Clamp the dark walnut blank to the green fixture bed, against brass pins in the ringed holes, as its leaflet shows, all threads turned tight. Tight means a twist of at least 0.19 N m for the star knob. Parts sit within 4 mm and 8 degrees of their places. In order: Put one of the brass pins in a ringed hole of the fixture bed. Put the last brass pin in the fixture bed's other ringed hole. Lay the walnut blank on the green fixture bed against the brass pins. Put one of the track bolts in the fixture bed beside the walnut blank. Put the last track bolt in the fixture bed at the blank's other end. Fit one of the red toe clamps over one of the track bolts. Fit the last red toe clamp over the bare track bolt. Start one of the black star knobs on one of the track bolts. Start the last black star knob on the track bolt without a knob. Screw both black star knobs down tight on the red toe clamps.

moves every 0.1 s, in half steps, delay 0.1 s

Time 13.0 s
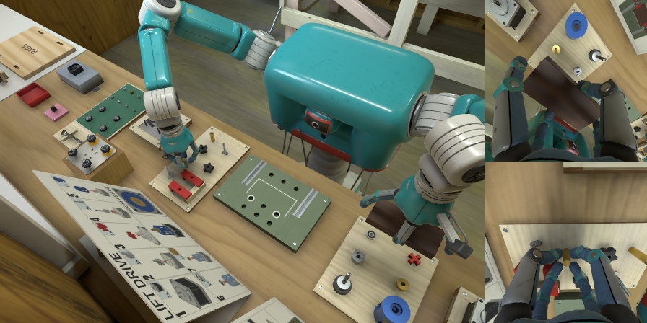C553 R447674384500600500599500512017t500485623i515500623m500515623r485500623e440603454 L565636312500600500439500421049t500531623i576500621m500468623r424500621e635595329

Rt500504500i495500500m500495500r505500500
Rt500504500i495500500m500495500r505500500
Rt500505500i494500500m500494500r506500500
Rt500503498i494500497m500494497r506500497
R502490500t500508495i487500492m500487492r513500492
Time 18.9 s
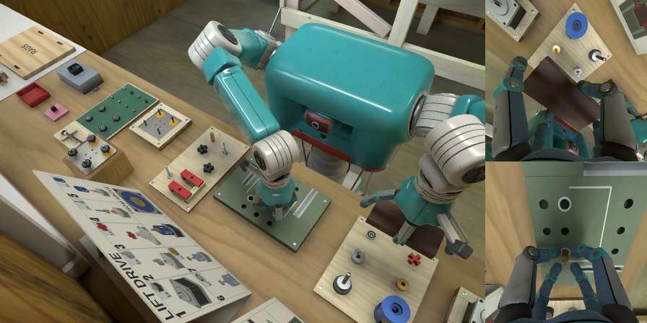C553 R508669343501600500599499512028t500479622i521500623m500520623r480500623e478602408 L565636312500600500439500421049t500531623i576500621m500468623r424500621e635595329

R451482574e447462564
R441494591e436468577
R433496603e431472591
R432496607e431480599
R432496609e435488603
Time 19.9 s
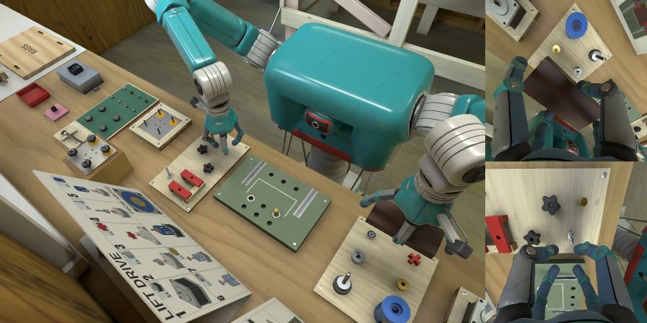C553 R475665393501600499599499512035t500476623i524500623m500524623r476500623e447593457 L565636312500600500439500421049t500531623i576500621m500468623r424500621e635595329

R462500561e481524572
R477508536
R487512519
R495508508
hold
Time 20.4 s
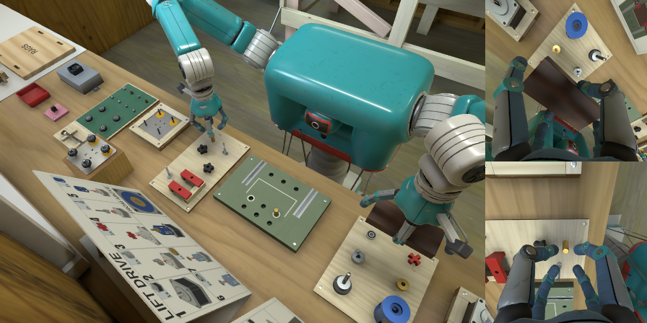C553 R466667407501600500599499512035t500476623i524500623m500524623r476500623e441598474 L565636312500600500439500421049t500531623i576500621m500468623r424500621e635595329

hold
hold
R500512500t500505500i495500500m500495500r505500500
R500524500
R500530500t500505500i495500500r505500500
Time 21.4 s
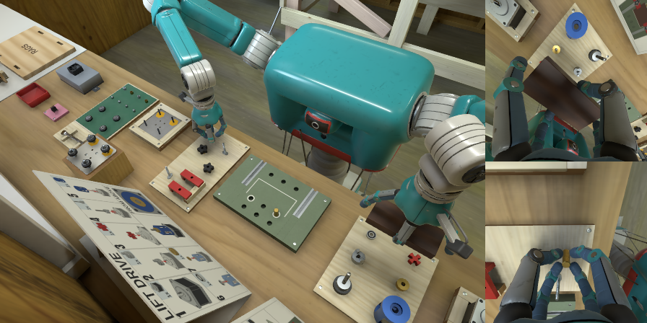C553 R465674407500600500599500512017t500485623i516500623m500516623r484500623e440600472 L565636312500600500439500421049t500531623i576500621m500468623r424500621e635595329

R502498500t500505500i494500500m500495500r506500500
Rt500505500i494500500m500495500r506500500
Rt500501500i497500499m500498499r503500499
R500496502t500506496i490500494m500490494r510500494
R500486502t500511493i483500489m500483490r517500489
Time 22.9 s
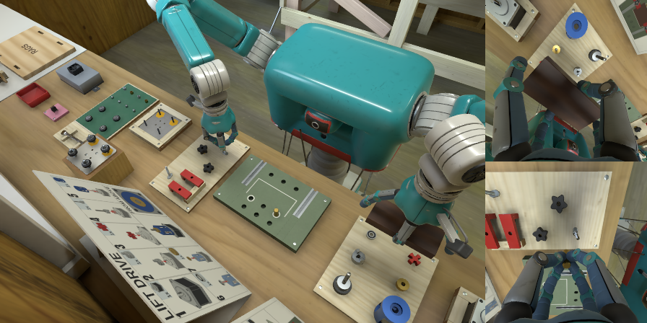C553 R477661385500600500599500512006t500491622i510500623m500511623r490500623e451591449 L565636312500600500439500421049t500531623i576500621m500468623r424500621e635595329

R553498402e551510402
R548500414e548514418 Lt500483494m500526489
R541504429e541516433
R530520446e530522446
R521534460e521524456
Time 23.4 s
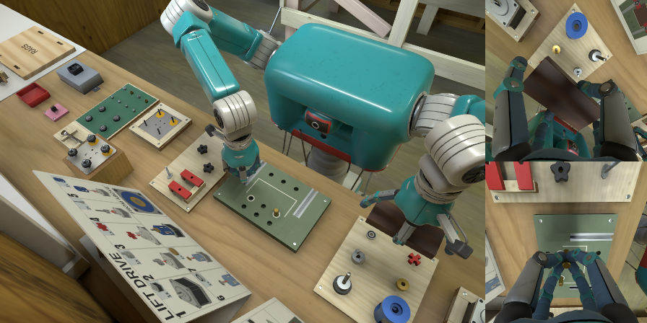C553 R491661360500600501599500512006t500491622i510500623m500511623r490500623e464593425 L565636312500600500439500421049t500531623i576500621m500468623r424500621e635595329

R512538479e510520471
R506528494e501512486
R502514502
R500504502
hold
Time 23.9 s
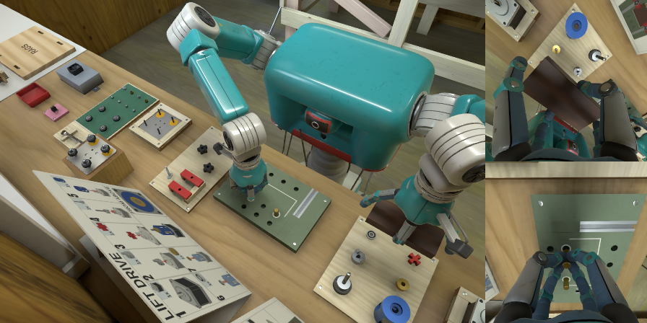C553 R494670354500600500599500512006t500491622i510500623m500511623r490500623e466598418 L565636312500600500439500421049t500531623i576500621m500468623r424500621e635595329

hold
R500500502
R500504500
R500506500
R500506502
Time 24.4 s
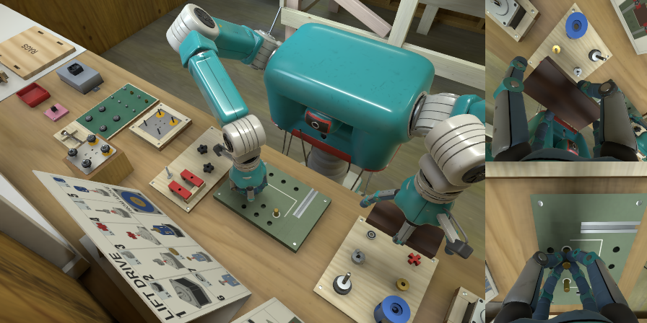C553 R493671354500600500599500512006t500491622i510500623m500511623r490500623e466598418 L565636312500600500439500421049t500531623i576500621m500468623r424500621e635595329

R500506502
R500506502
hold
hold
hold
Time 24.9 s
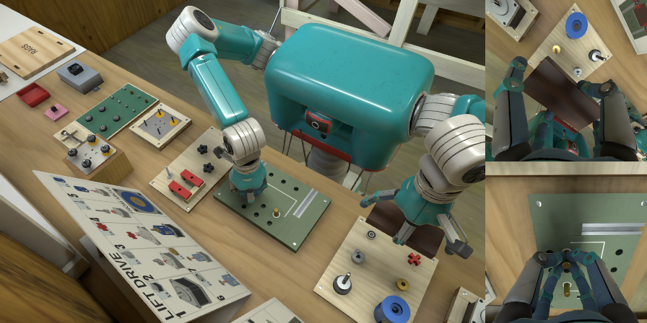C553 R493673354500600500599500512006t500491622i510500623m500511623r490500623e466599418 L565636312500600500439500421049t500531623i576500621m500468623r424500621e635595329

R502502502
R502506502
R500508502
R500508502
hold
hold
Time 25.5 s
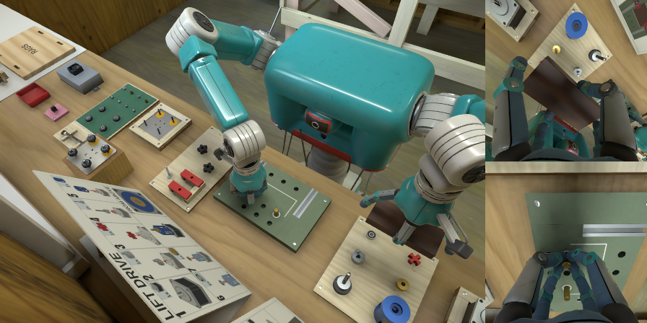C553 R493675354500600500599500512006t500491622i510500623m500511623r490500623e465600417 L565636312500600500439500421049t500531623i576500621m500468623r424500621e635595329

hold
Rt500506497i490500495m500490495r511500494
Rt500501500i499500500m500499500r501500500 L500498502
Rt500499500i501500500m500501500r499500500 L491500511
R500494500t500497500i502500500m500502500r497500500 L476502522
R500484502t500496499i503500499m500503499r497500499 L451508542
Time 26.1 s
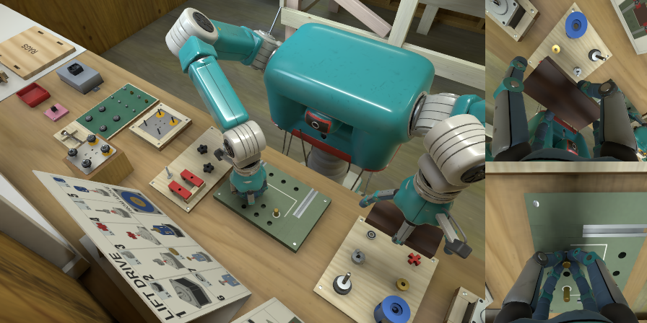C553 R493675354500600500599500512009t500490623i511500624m500513624r489500624e465600417 L564636313500600500439500421049t500531623i576500621m500468623r424500621e634595329

R500472506t500492499i508500499m500508499r492500499 L432514559e444472508
R493456517t500491500i509500500m500508500r491500500e500476524 L417518574
R486448531500502500500 L410520579
R478458552500504500500 L406522581
R471478568500506500500 L404522581
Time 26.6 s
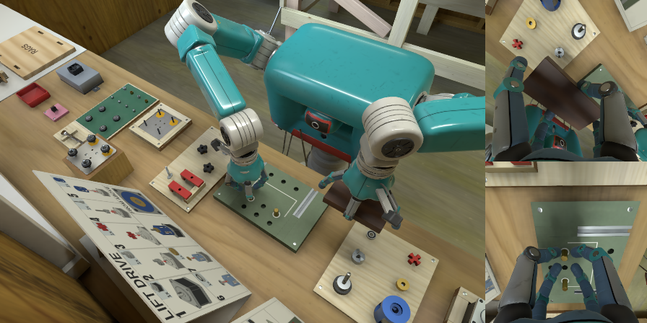C553 R492667357500600500599500511027t500480623i520500623m500520623r480500623e464596422 L545641329500600500439500421049t500531623i576500621m500468623r424500621e618588331

R462490585500508500500e460476577 L404522581e400482530
R457494597500508500500e459478589 L408522581e398488536
R456496604500508500500e457486597 L413526577e404496535
R457498601500508500500e459496597 L421536568e410508533
R462496585502508500500 L436556555e424516524
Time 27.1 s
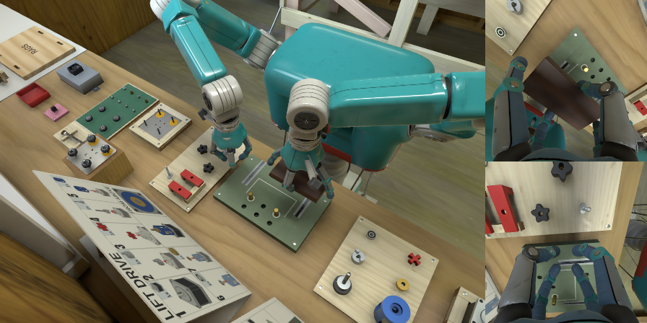C553 R481664380500600499600500504029t500479623i521500623m500521623r478500623e453590444 L520648350500600500439500421049t500531623i576500621m500468623r424500621e591585339

R473498566502506500500 L455576539e437524513
R485502539 L476580522e456524501
R492504521500502502500 L491572509e471522494
R497502508 L500554502e481516493
L502536500500502500500
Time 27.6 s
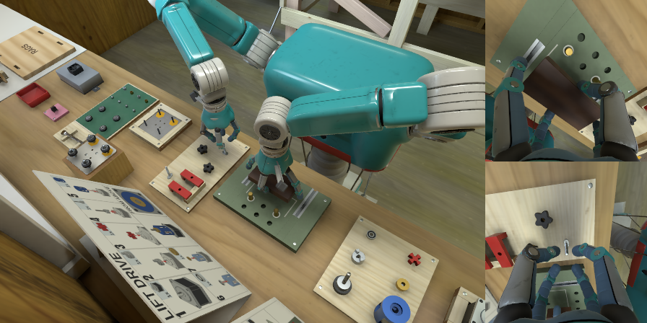C553 R475665395500600500600500500029t500479623i521500623m500521623r478500623e448591459 L509667359500600500439500421049t500531623i576500621m500468623r424500621e576590342

L502516502
hold
hold
hold
L493508492
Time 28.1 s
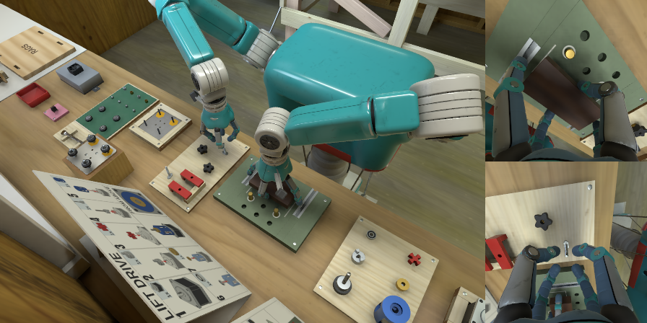C553 R474666395500600500600500500029t500479623i521500623m500521623r478500623e448591459 L509673359500600500438500421049t500531623i576500621m500468623r424500621e574592341

L489520487
L491518489
L496506494
L498500498
L500498498
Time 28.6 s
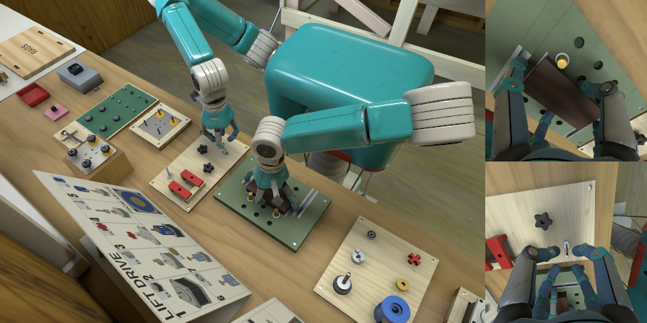C553 R474666395500600500600500500029t500479623i521500623m500521623r478500623e448591459 L507676356500600500438500421049t500531623i576500621m500468623r424500621e572594340

L500498498
L500496498
hold
hold
R504502500500494500500t500503500i496500500m500497500r504500500 L500496500t500486496m500522492
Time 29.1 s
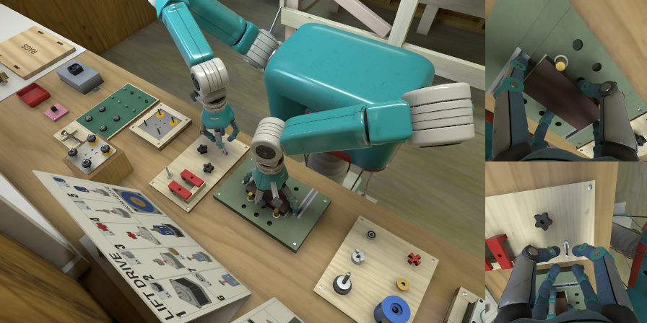C553 R474666395500600500600500500029t500479623i521500623m500521623r478500623e448591459 L507676356500600500438500421049t500531623i576500621m500468623r424500621e572595340

R506510498500488498500t500504500i495500500m500495500r506500500 Lt500495499m500509498
R506522498500488498500t500504501i494500500m500495500 Lt500501500m500499500
R504532500500492500500t500504501i494500500m500495500r506500500 L500494500t500502500m500498500
R502530502t500505500i494500500m500495500r506500500 L500484502t500503500m500497500
R500522502t500506500i494500500m500495500r506500500 L502468502t500504500m500497500
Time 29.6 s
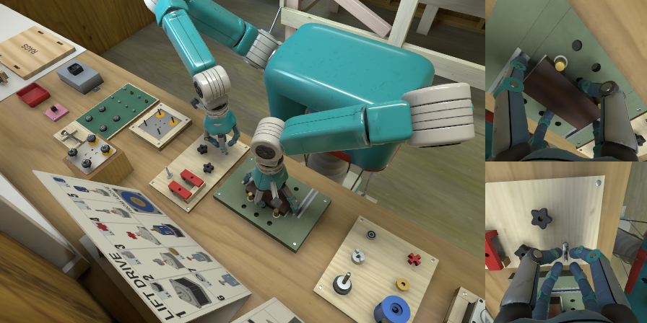C553 R475671395500600500600500508019t500484624i515500624m500516623r485500624e447593457 L507676355500600500438500421054t500533623i576500621m500465623r424500621e572595340

R502510502500500500500t500506500i494500500m500495500r506500500 L502440502t500509500i509500495m500491500r491500495
Rt500506500i494500500m500494500r507500500 L502412500i514500492m500493500r486500492
Rt500506499i493500499m500494499r507500499 L510394497
Rt500506499i493500499m500494499r507500499 L521390492i509500494r491500494
Rt500501500i498500499m500494500r502500499 L545400481i507500494r493500494
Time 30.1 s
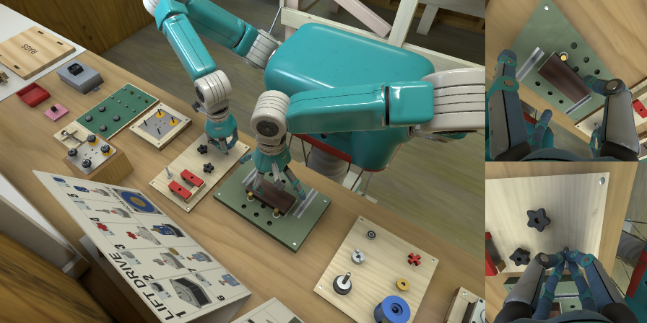C553 R475674395500600500600500508003t500492624i508500624m500509623r492500625e446594455 L508656355500600500438500421071t500542623i588500615m500458623r412500615e577590341

R500496500t500505497i490500494m500492496r510500494 L568418469t500501500i506500495r494500495e576470492
R502484500t500514491i478500485m500481487r522500485 L589446459
R506470500500504500500t500521484i470500475m500472476r531500475 L601470452i503500498r497500498
R519458491500514500500t500522484i469500474m500471476r532500474e520478499 L606488448
R537454481500526500500 L608496448
